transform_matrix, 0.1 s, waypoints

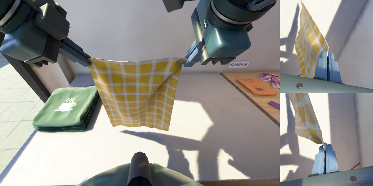R 373 -127 1220, 54 2 -84, 84 3 54, 2. L 366 136 1225, 52 -33 -79, 84 3 54, 2. Base. Head 0 41. Camera 113 0 1339, 75 0 -66, 0 -100 0
right matrix: -0.037 0.843 0.537 0.373 0.999 0.029 0.024 -0.127 0.005 0.538 -0.843 1.220; gripper: 0.002
left matrix: 0.154 0.842 0.516 0.366 0.942 0.032 -0.333 0.136 -0.297 0.538 -0.789 1.225; gripper: 0.002
base: 0.000 0.000 0.000
head: -0.001 0.722

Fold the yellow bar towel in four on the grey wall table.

right matrix: -0.041 0.838 0.544 0.364 0.999 0.034 0.024 -0.121 0.001 0.544 -0.839 1.207; gripper: 0.003
left matrix: 0.154 0.842 0.517 0.359 0.942 0.032 -0.333 0.142 -0.297 0.538 -0.789 1.212; gripper: 0.000
head: -0.001 0.735
